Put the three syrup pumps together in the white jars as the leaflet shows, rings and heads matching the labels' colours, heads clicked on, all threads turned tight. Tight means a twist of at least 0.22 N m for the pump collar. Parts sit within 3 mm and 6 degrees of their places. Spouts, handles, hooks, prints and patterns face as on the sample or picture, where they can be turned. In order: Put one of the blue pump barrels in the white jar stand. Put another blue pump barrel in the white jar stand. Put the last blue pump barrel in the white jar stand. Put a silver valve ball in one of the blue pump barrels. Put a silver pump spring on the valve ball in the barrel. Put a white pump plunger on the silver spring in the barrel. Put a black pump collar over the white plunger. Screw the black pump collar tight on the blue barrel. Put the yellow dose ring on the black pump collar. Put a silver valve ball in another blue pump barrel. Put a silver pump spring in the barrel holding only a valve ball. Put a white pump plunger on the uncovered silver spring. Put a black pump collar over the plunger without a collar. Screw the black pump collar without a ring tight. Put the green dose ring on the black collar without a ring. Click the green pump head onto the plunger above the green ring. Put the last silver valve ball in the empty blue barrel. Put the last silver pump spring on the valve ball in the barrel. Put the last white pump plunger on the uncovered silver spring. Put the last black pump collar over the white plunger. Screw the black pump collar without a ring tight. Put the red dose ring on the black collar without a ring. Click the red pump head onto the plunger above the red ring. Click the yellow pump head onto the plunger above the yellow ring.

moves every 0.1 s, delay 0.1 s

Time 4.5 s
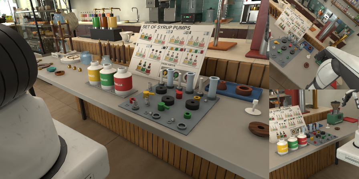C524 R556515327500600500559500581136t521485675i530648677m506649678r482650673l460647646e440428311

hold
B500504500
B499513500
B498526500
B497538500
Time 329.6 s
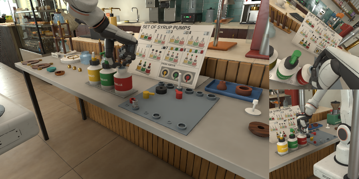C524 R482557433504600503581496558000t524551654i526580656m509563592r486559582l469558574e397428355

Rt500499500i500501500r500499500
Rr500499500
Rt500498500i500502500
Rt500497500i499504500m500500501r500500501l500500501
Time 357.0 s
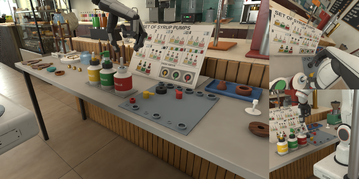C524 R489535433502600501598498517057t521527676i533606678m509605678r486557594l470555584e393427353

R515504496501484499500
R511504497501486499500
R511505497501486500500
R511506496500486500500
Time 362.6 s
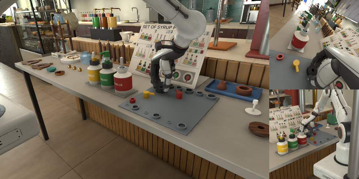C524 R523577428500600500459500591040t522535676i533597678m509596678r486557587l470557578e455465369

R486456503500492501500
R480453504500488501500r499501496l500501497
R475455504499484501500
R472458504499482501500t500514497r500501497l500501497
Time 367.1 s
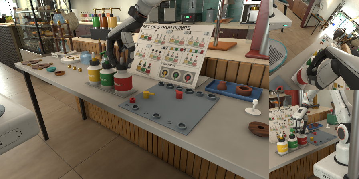C524 R481552434500600500414500551040t522535676i533597677m509596678r485561579l469559572e432445374

R499500499
hold
hold
R500500499500512500500
R500500498500527500500
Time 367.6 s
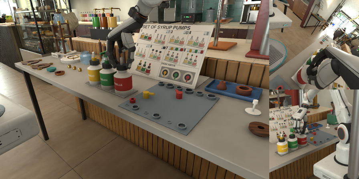C524 R481553434500600500414500551040t521535676i533597677m509596678r485561579l469559572e433445374

R500500497500540499500
R500500497501548499500
R499500497501552499500
R499500498501551499500
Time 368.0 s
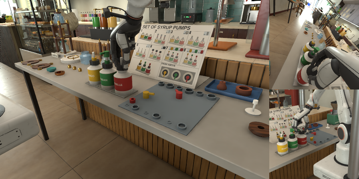C524 R481553434499600499454501589040t521535676i533597677m509596677r485561579l469559572e423437365

R499500498501545498500
R498500498500540498500
R498499498500535498500
R498499498500525498500
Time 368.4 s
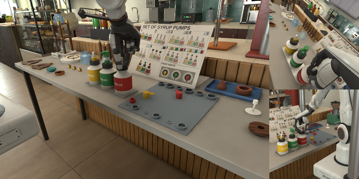C524 R481553434498600499522501598040t521535676i533597677m509596678r485561579l469559572e407430358

R499500498500515499500
R499500498500512499500
R499500498499512499500
R498500499499512499500
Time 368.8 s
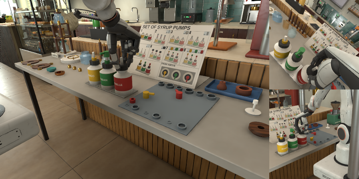C524 R481553434499600500552500586040t521536676i534598677m509597678r485561579l469559572e401428355

R498500498500512500500
R499500498500512500500
R499500498499512500500
R498500499499511499500
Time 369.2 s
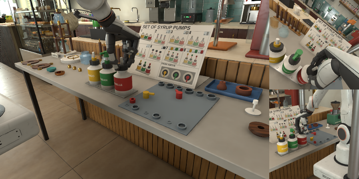C524 R481553434499600500566501575040t521536676i534598677m509597678r485561579l469559572e398428355

R498500499500511499500
R498500499500510500500
R499500499500510500500t502512498m499490497
R499500499499510500500
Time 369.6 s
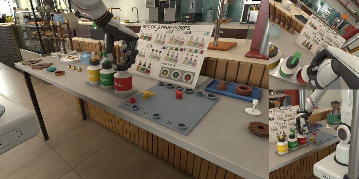C524 R481553434499600500578500563040t521536676i534598677m509597678r485561579l469559572e396427354

R498500499499510500500
R499500499500510500500
R498500499500510500500
R498500499499510500500
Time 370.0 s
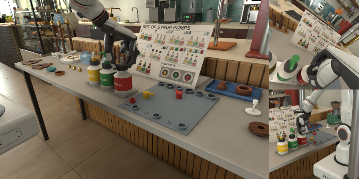C524 R481553434499600500586500551040t521536676i533598677m508597678r485561579l469559572e395427355

R499500499499510500500
R499500499500512500500
R498500499500520500500
R498500500499527500500
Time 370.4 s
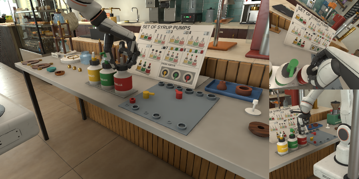C524 R481553434499600500593501538040t522536676i533598677m508597678r485561579l469559572e395427356

R499500500499531500500
R499500500499537500500
R499500500499544500500
R499500501499548500500
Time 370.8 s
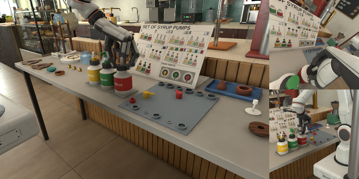C524 R481553434499600501598501483040t522536676i533598677m508596678r485561579l469559572e398429363

R499500501499551500500
R500500501499552500500
R500500501499553501500
R500500501499553501500
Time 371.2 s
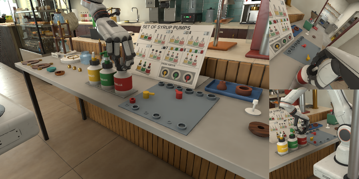C524 R481553434501600501559500419040t521535676i533597677m508596678r485561579l469559572e407436380

R500500501500553501500
R501500500500552501500
R501500500500552501500
R501500500501552501500
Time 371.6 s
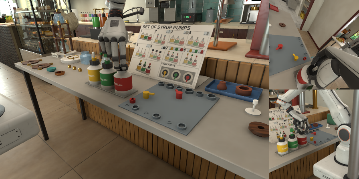C524 R481553434501600500493500400040t521535676i533597677m508596678r485561579l469559572e421448392

R501500500501553501500i500494499m500492497
R501500499501547501500t500506499i500497500m500496499
R501500499501538501500t499500500i499500500m500500501
R501500499501524500500t500499500i499501500m500501500
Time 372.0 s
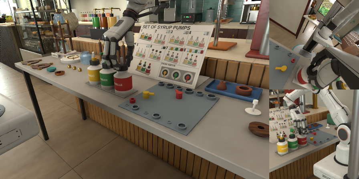C524 R481553435501600499426500433040t521535676i534598678m508597678r485561579l469559572e433455392

R500500499501510500500t501498500i500502500m500501500
Rt501498500i500502500m500501499
R500499500t500497500i500503500m500502500
R500499500501492500500t500496500i500504500m500505499r500499502l500499502
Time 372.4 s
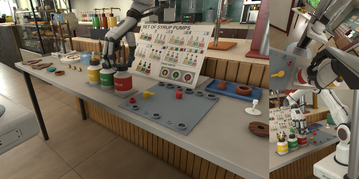C524 R482553434500600499413500451045t521533677i533601678m508599678r485561579l469559572e435456390

R499499500500479500500i500504500m500505499r500497509l501497507
R498499500500466500500i500501500r500498506l501498505
R498499500500455500500m501501500r501496506l501498508
R499499500499449500500m501499501r500497505l501499506
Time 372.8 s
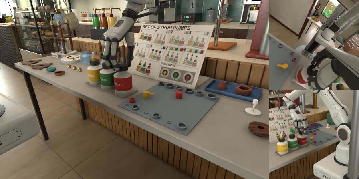C524 R482553435500600501438501422053t521530677i533604678m508605677r486559586l469557578e432455392

R499499500499447499500l501499505
R499498499499447499500m500499500r500500503
R498498499499448499500r500501502
R498498499500448499500r500501502
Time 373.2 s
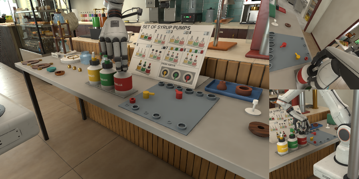C524 R481553434499600500513501401053t521529677i533604678m509604678r486556592l470555584e420447391

R499498499500448499500r500501502
R499498498500448499500
R499499499500448499500
R499499498500449499500
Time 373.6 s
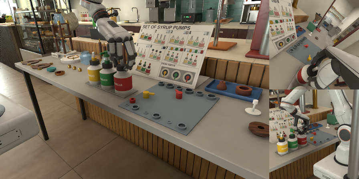C524 R481554434499600500579501439053t521529677i533604678m509603678r486557594l470555584e407435379

R499498498501451499500
R498498498501456499500
R499499498501461499500
R499499499501466500500
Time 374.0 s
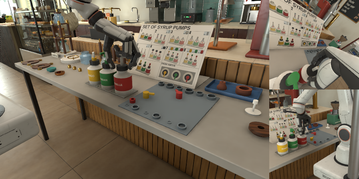C524 R481554434499600498600501506053t521529677i533604678m509603678r486557594l470555584e398429362

R499499499502471500500
R500498499502480500500
R501498498501488500500
R501498499501490500500
